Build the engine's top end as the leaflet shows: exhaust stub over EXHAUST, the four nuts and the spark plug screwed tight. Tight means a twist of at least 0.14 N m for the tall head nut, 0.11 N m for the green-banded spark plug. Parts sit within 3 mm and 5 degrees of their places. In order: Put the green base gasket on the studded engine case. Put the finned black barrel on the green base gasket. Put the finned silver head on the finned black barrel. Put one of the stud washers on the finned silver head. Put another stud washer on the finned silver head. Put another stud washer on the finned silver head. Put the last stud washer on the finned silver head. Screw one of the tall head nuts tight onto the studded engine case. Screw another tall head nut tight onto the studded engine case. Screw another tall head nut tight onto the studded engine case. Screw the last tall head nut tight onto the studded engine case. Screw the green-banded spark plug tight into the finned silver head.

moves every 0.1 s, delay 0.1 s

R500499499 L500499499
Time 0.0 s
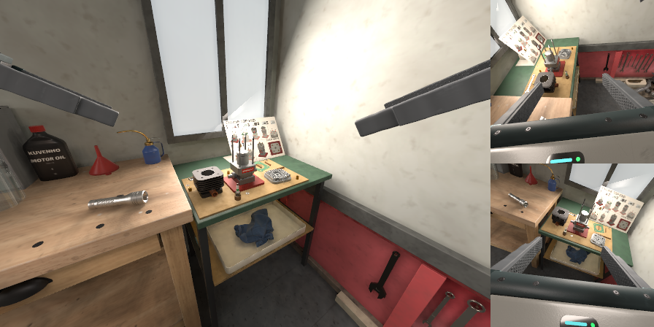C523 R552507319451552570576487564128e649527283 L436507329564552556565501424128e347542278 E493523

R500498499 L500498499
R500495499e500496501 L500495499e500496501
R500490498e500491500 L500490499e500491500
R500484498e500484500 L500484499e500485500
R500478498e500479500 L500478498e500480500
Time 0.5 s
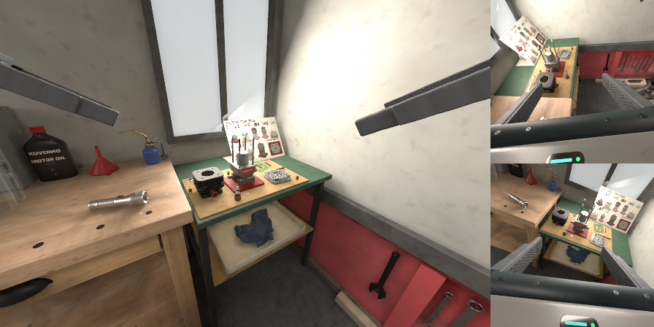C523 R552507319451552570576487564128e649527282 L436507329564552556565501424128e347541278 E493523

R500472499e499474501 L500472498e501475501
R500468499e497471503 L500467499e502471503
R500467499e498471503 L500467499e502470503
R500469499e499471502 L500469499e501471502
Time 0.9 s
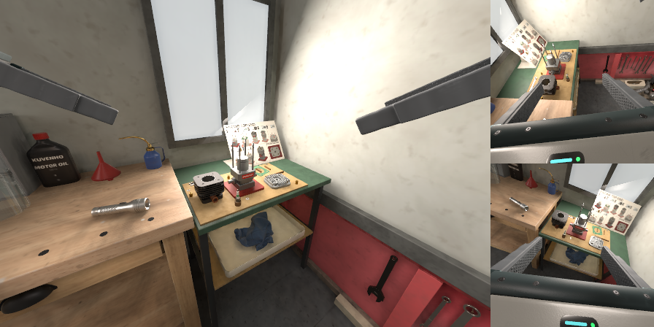C523 R552506319451552570576486564128e648525283 L436506329564552556565501424128e348540278 E493523

R500470499e500471501 L500470499e500472501
R500469499e500471501 L500469498e500471500
R500470498e500472500 L500471498e500472500
R500472498e500473500 L500472499e500474500
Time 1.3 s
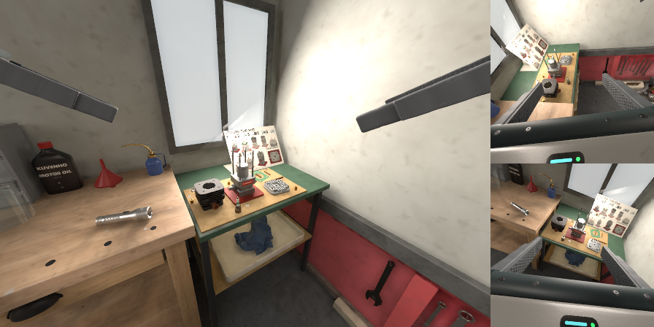C523 R552506319451552570576487564128e648526283 L436506329564553556565501424128e348541278 E493523

R500472498e500474500 L500472499e500474501
R500473499e500474501 L500472499e500474501
R500472499e500473501 L500471499e500473501
R500471499e500472501 L500471498e500472501
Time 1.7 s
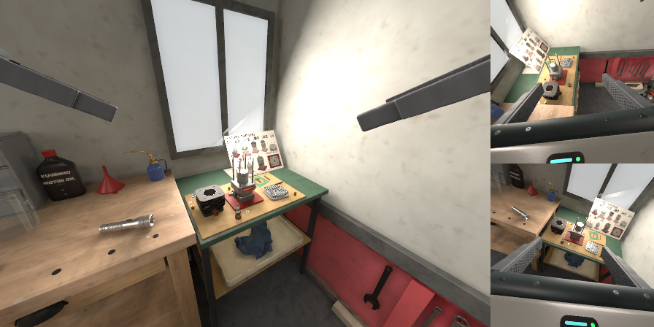C523 R552506319451552570576487564128e648525283 L436506329564552556565501424128e348540278 E493523

R500469499e500471500 L500470498e500471500
R500471499e500472500 L500471498e500473500
R500471498e500473501 L500471499e500473500
R500473498e500474501 L500473499e500474500
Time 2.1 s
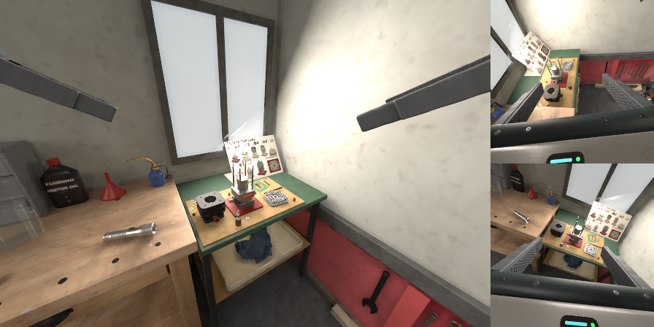C523 R552506319451552570576487564128e648525283 L436506329564552556565501424128e348540278 E493523

R500473499e500474501 L500473499e500474501
R500471499e500472501 L500471499e500473501
R500470499e500471500 L500470499e500472501
R500470498e500471500 L500470498e500472501
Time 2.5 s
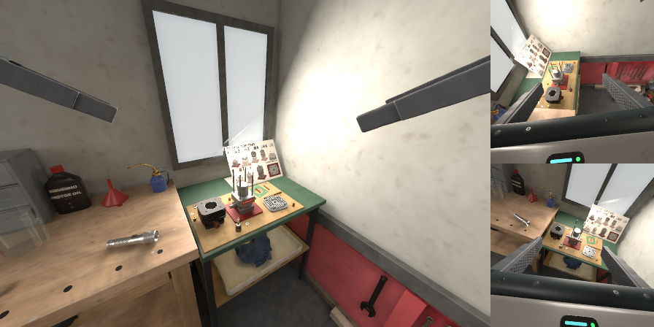C523 R552506319451552570576487564128e648525283 L436506329564552556565501424128e348540278 E493523

R500470498e500472500 L500471498e500472500
R500472498e500474500 L500473498e500474500
R500473499e500475501 L500473499e500475501
R500475499e500475501 L500474499e500475500
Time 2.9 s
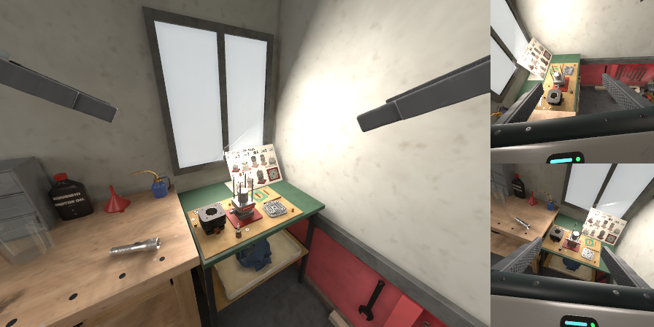C523 R552506319451552570576487564128e648525283 L436506329564553556565501424128e348540278 E493523

R500477499e502476499 L500477499e499477499
R500482499e502480498 L500481499e498481499
R500487498e502487499 L500487498e499487499
hold
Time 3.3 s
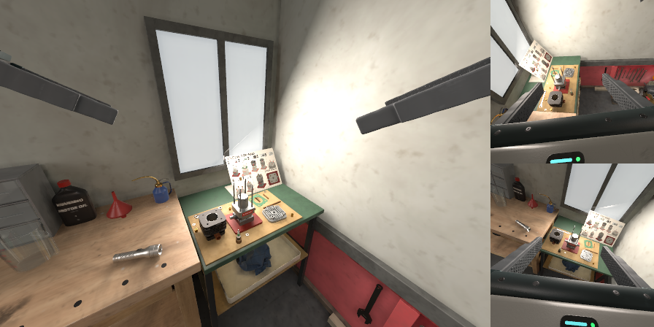C523 R552507319451552570576487564128e649527282 L436507329564552556565501424128e347541278 E493523

hold
hold
hold
B504499503
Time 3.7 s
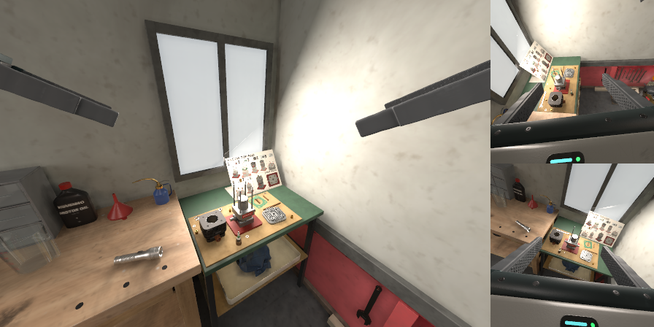C523 R552508319451552570576487564128e649527282 L436507329564553556565501424128e347542277 E493523

B514497510
B526494519
B537492527
B546490532
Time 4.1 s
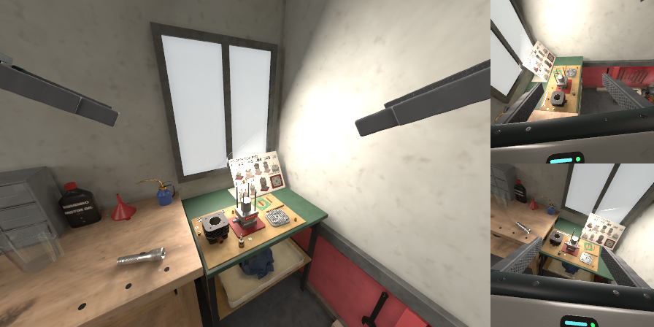C523 R552507320451551570576486563128e648528289 L436507330564552556565501424128e347542280 E493523

B552489536
B554489538
B552490538
B547491534
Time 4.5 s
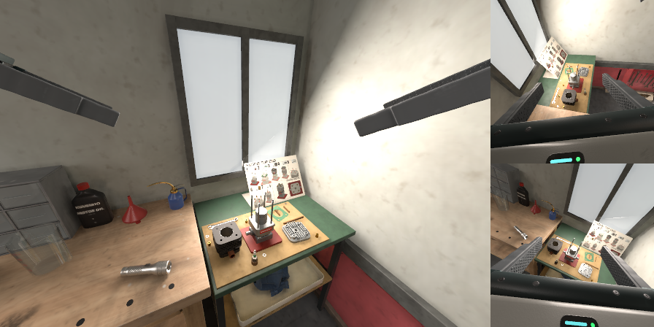C523 R552508320450552570576487564128e648527287 L436508329564553556565500424128e346542278 E493523

B539492529
B529494522
B518496514
hold
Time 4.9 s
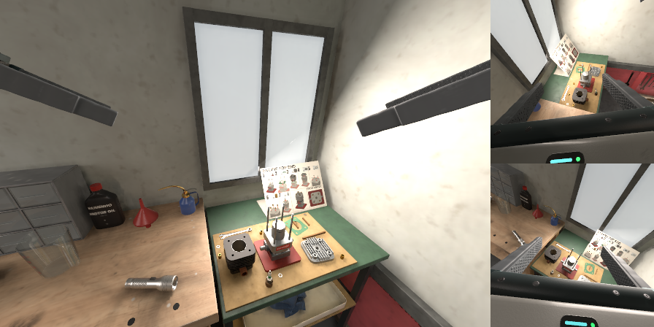C524 R552508319451552570576487564128e649527282 L436507328564553556565500424128e347542276 E493523

hold
B500500500
E491512
E473538
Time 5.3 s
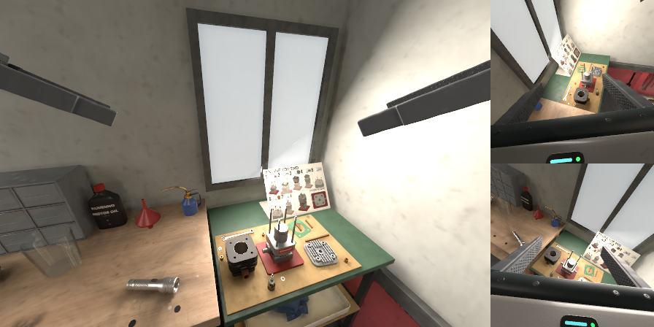C523 R552507319450551570576486564128e649527283 L436507328564552556565501424128e347542278 E492523

E453567
E441584
E443580
E461555
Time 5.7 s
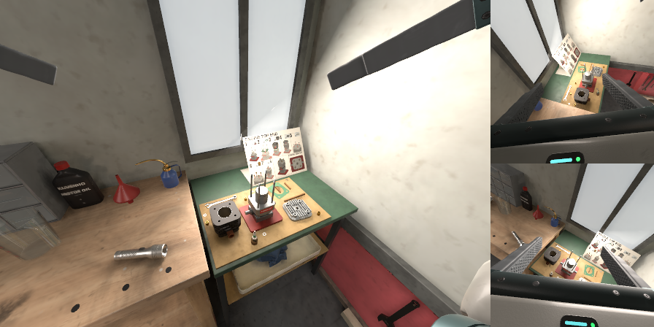C539 R533501330438552559562487577128e635521312 L417501317552553567579501438128e340536249 E481539

hold
hold
hold
hold
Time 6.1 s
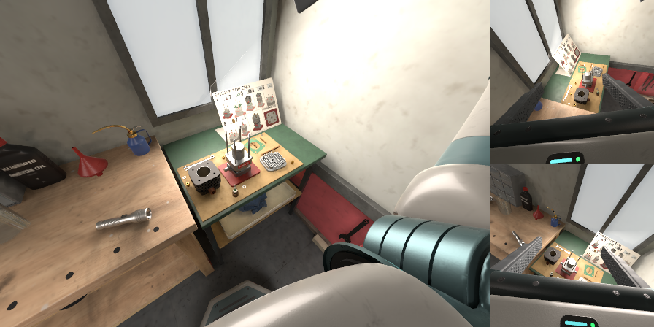C547 R523498335432552553554487583128e626518328 L409498311545552572584501446128e339533235 E476547

hold
hold
R499508511498503499500
R497517524497506498496
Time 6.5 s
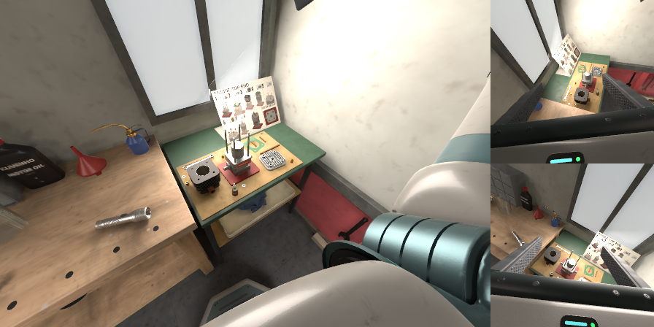C547 R523498335432552552554487583128e626518328 L409498310545552572584501446128e339533235 E476547

R494528539495509496500
R492536547493512496497
R491542549492513495500
R490545548492514496500
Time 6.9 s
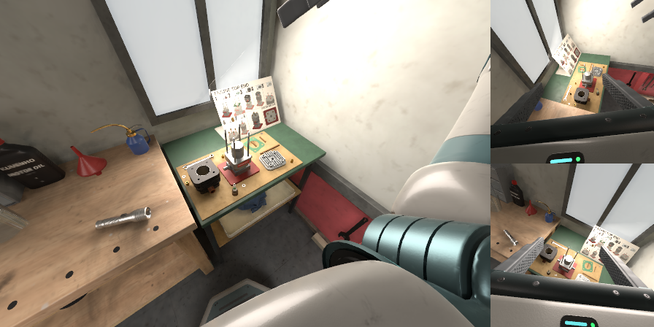C547 R521507348440558555562490578121e623521332 L408498310545553572584501447128e339533235 E476547

R490548546493514496500e488511515
R489551543493514496495e488511515
R489554540492513496500
R488556536492513497500
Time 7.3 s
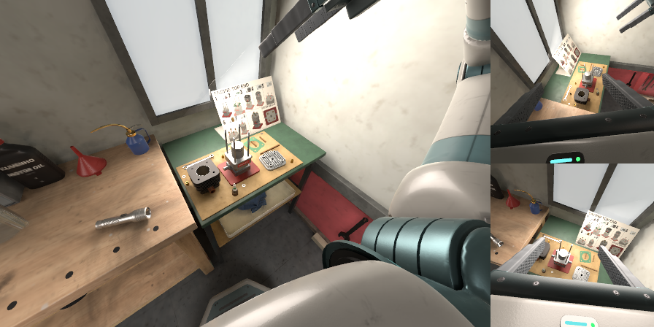C547 R517523363452566558573493568116e619525337 L409498310545552572584501447128e339533235 E476547

R488559532492514497500
R488561528492514498495
R488563523492514498500
R489563518491514498500e481516518
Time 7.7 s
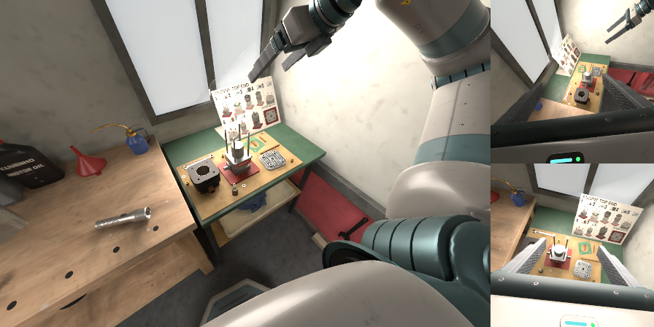C547 R513543374463573558582497557111e614530343 L409498310545553572585501447128e339532235 E476547

R491556512492512498500e483513515
R493546508494510499500
R496529503496507499500
hold
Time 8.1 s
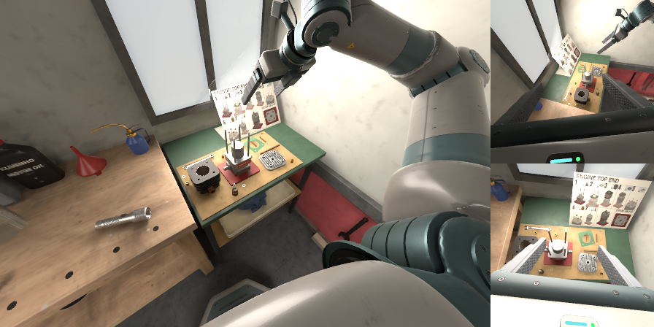C547 R510561379472578556589500546111e609534347 L409498310545552572584501447128e339533235 E476547

R500505499
hold
hold
hold
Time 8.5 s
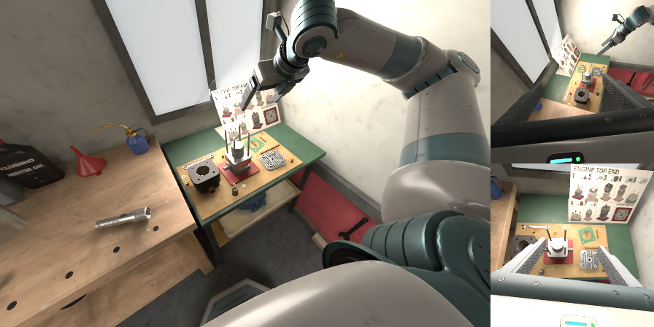C547 R510563379473579555590500544111e609534348 L409498310545552572584501446128e339533235 E476547

hold
R501498499
hold
R501497498
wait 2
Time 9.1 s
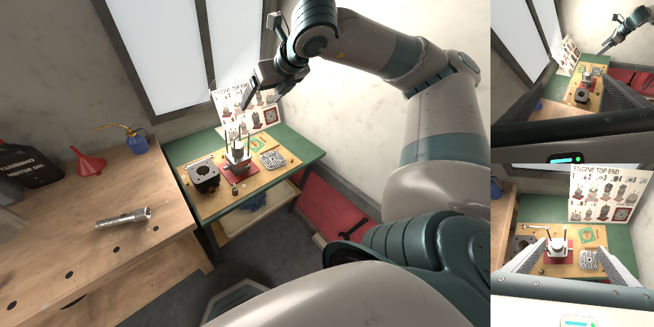C547 R510563379473579555590500544111e609534347 L409498310545552572584501446128e339533235 E476547

hold
R502511512502497501500
R503524526503495502500
R505537538505493503500
R506543543505493504500
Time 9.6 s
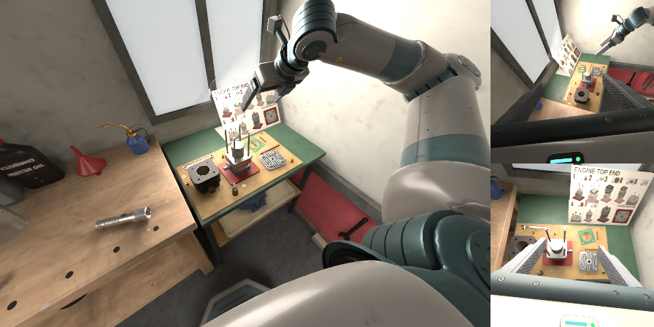C547 R510567384471578556589500547111e613540346 L409498310545552572584501446128e339533235 E476547

R507547544506492504500
R506549543506492504500
R506551542507491504500e518525486
R505552541507491504500
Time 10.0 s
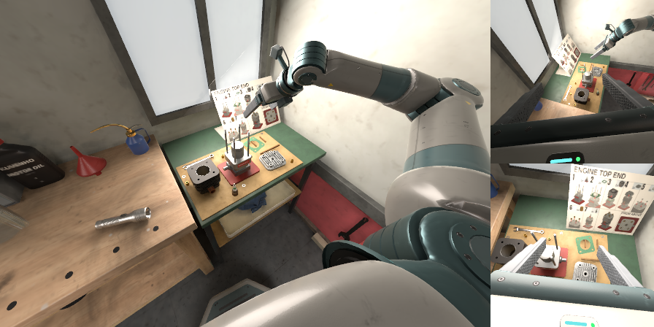C547 R511583398463573557584501554111e619550341 L409498310545552572584501446128e339533235 E476547

R505554539507491504500
R505555537506492504500
R505556535506492505500
R504557533506492505500
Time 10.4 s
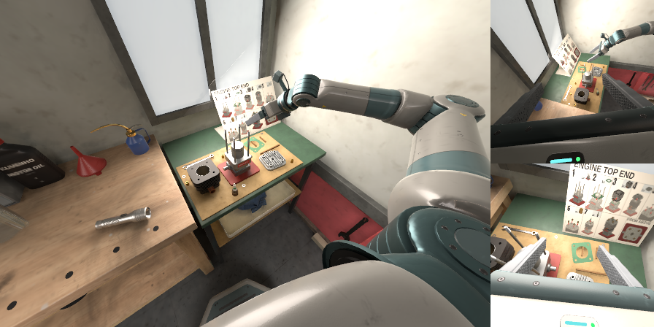C547 R513600411454568557578500562111e622557338 L409498310545552572584501446128e339533235 E476547

R503558531506491505500
R503559529506491505500e493521503
R503560528506492505500e490522505
R503559527506492505500e486522508
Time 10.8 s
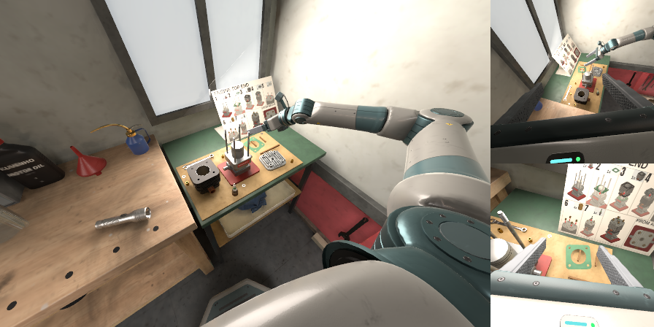C547 R514617420446563556573501569111e622562338 L409498310545553572584501446128e339533235 E476547

R501558526506493504500e482521511
R499555525505493504500e477517515
R495549523504495503500
R492539521503497502500
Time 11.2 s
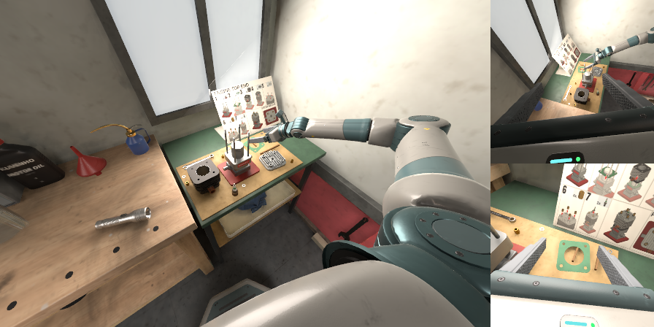C547 R514639430437556554565500576111e615570342 L409498310545553572584501447128e339533235 E476547

R493525514
R496512507
hold
hold
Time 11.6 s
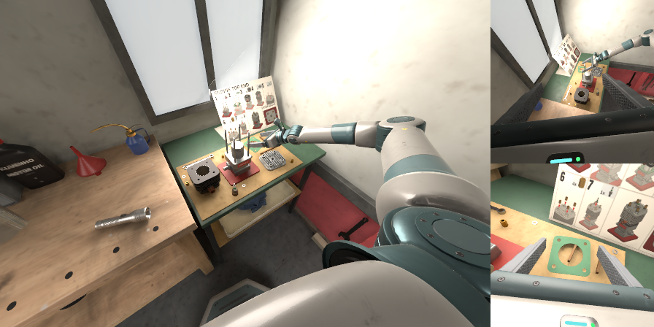C547 R512647435436554554564499577111e610572345 L409498310545553572584501446128e339532235 E476547

hold
hold
hold
hold
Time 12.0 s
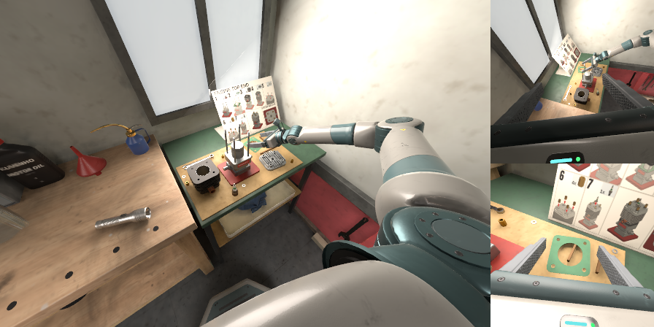C547 R512647435436554554564499577111e610572345 L409498310545552572584501446128e339532235 E476547

R499499498
hold
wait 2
R499499499
R498501499
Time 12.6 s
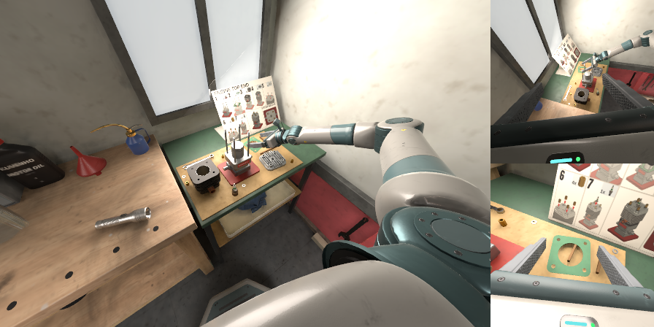C547 R512647435436554554564499577111e610573345 L409498310545552572584501446128e339533235 E476547

R497502500
R497503501
R497503502
R497504502
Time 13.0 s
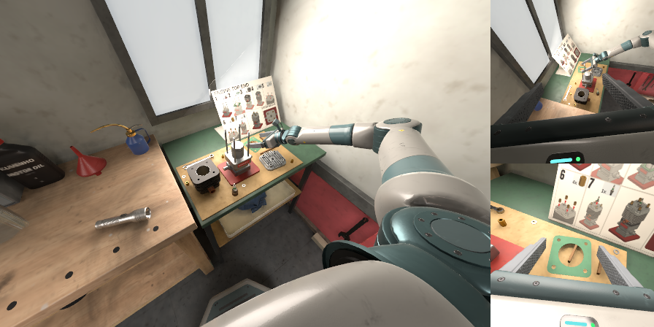C547 R511648435436554554564499577111e609573346 L409498310545552572584501446128e339533235 E476547

R497504501
R497504501500499501500
R497504501
R497503502
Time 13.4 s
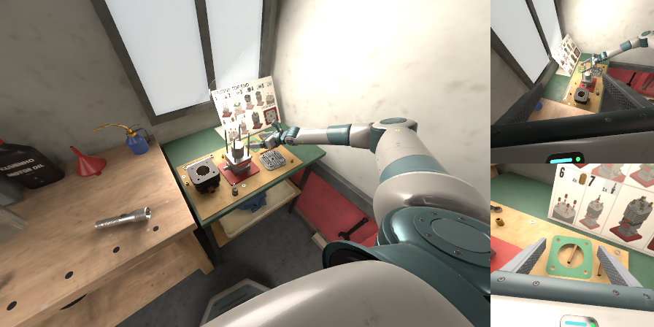C547 R510650436435554554564500577111e607573347 L409498310545553572584501446128e339532235 E476547

R496504501
R496503501
R497504501
R497504501
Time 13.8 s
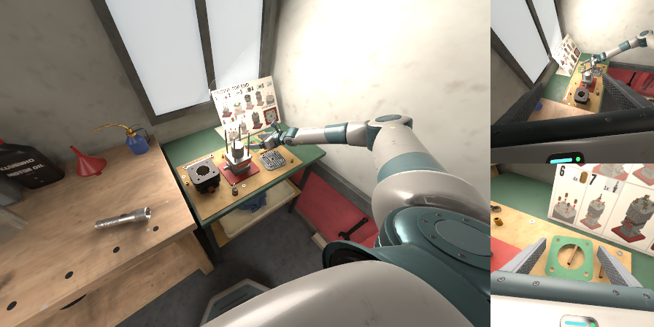C547 R509652437435554554563500577111e605573349 L409498310545552572584501446128e339532235 E476547

R497503501
R497502501
hold
hold
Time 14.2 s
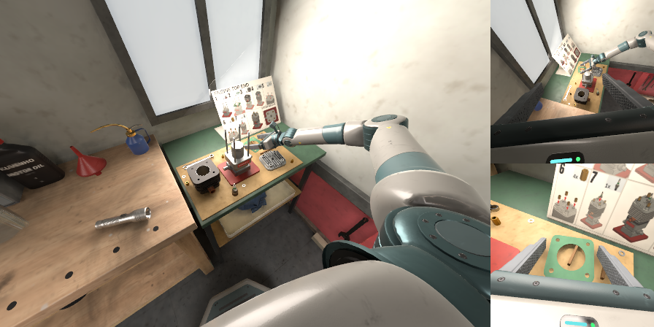C547 R508653438435553554563500577111e603573349 L409498310545552572584501446128e339532235 E476547

hold
hold
R500499498
R500499498500500500483
hold
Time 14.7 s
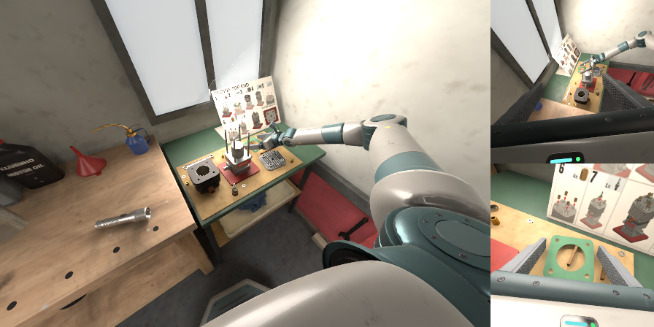C547 R508653438435554554563500577099e603573350 L409498310545552572584501446128e339532235 E476547

hold
hold
R500496498
R500485498
R499470497500501499500
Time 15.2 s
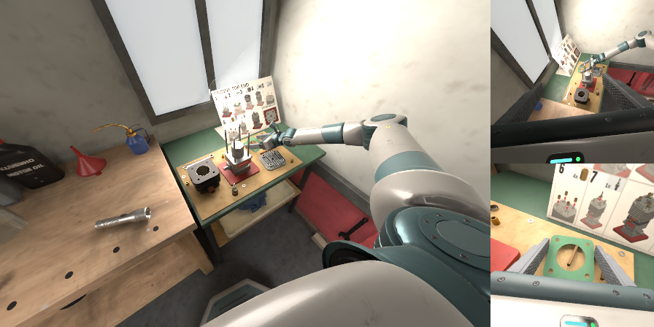C547 R508652438435554554563500577097e603572349 L409498310545552572584501446128e339532235 E476547

R498454495500502499500
R496442492499503499500e518489491
R496435490499505499500e518482492
R495431488498505499500e514478495
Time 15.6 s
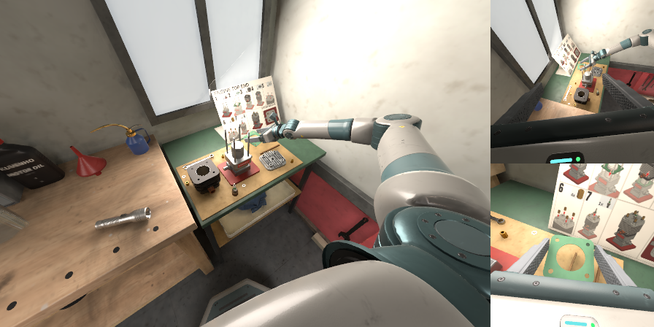C547 R507636437437555555566500575097e609569346 L409498310545552572584501446128e339533235 E476547

R495430488498506498500e512476496
R495429488498506498500e507475499
R494430485498506498500e506475499
R493432482498506498500e502477501
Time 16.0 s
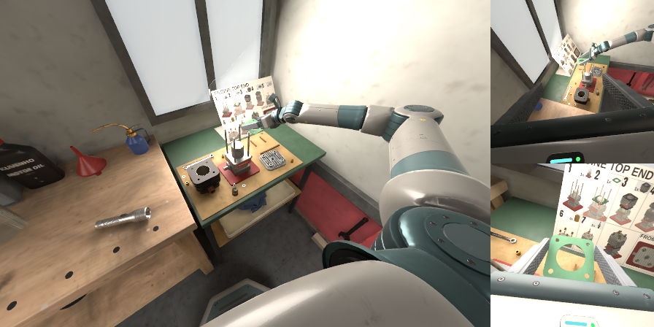C547 R505614433442557558571500570097e613561345 L409498310545552572584501446128e339533235 E476547

R490435476498506498500e500478502
R487440470498506498500e497477504
R482452460498506498500
R477464451497507498500
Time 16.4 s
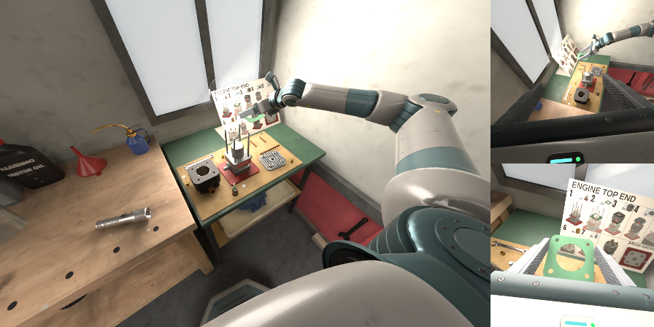C547 R501594424448560561576500565097e613554346 L409498310545552572584501446128e339533235 E476547

R474479443497506498500
R472489439498506498500
R471496438498506498500
R472500440498505498500e467497519
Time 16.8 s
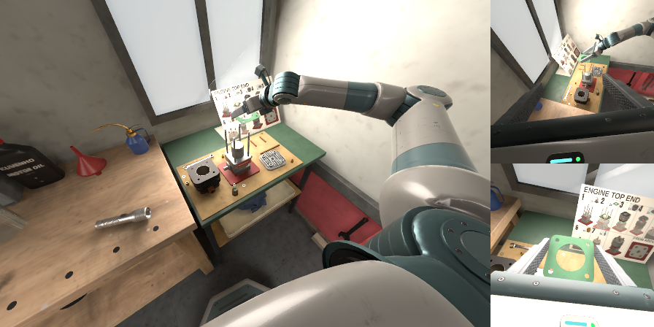C547 R493589406454563563580500559097e608552349 L409498310545553572584501446128e339532235 E476547

R477507452498504499500
R485512467
R492514481499502500500
R497512491
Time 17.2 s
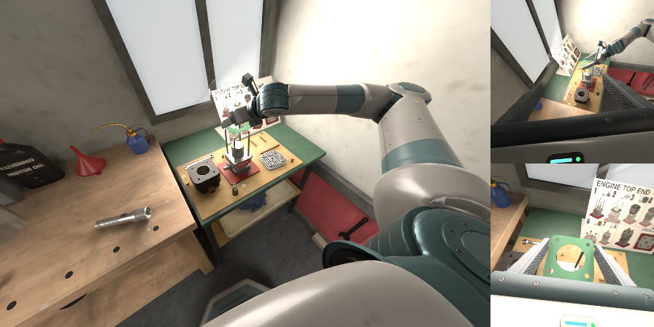C547 R487591393457564564583500556097e601553354 L409498310545552572584501446128e340532235 E476547

R499507496
hold
hold
R501500499
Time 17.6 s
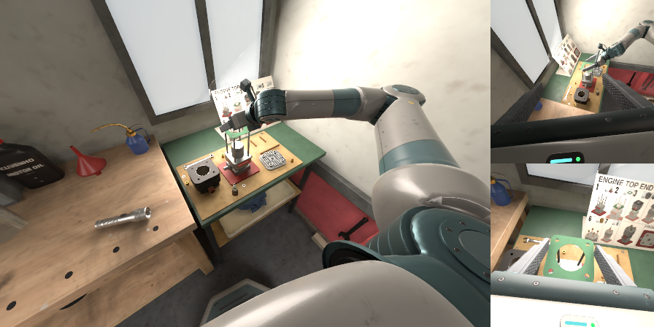C547 R486594392457564564583500556097e600554354 L409498310545552572584501446128e339532235 E476547

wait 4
R501499499
R502499499
hold
hold
hold
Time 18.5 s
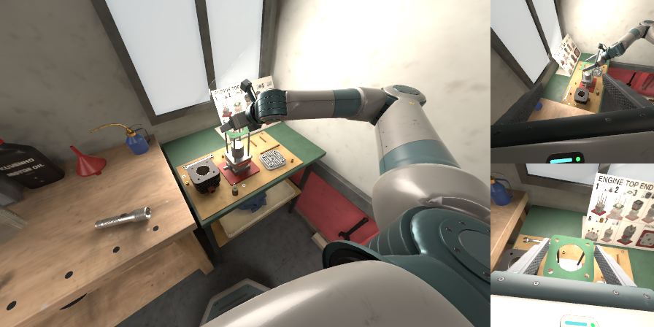C547 R487594392457564564583500556097e600554354 L409498310545552572584501446128e339532235 E476547

R501500499501500500500
R501501500
R501503499501500501500
R501504499
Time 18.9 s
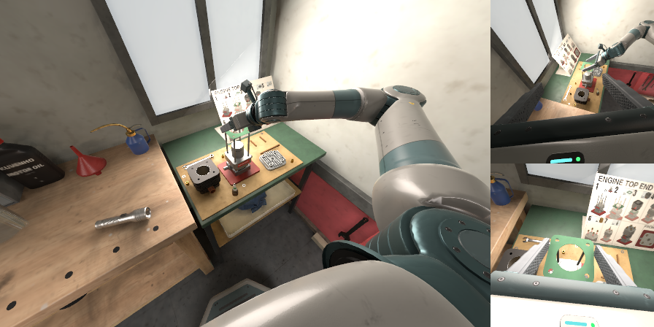C547 R487594392457564564583500556097e601554354 L409498310545552572584501446128e339532235 E476547

R500506499
R500506499
R500505499
hold
